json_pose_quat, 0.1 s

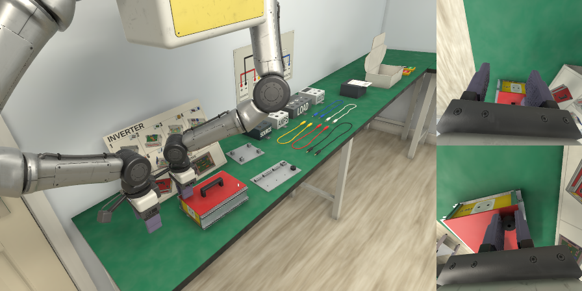R 100 69 82, 0 0 -100, 99 -12 0, 21. L 9 251 158, 0 -1 -100, 100 -6 0, 60. Base. Camera -550 444 694, 66 -55 -52, -68 -72 -10
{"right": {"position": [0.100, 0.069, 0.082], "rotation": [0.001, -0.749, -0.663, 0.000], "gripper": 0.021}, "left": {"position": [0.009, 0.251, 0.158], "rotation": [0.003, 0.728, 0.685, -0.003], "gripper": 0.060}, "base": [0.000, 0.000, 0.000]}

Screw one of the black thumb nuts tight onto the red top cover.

{"right": {"position": [0.100, 0.069, 0.081], "gripper": 0.036}, "left": {"position": [0.008, 0.252, 0.158], "rotation": [0.003, 0.728, 0.686, -0.004]}}
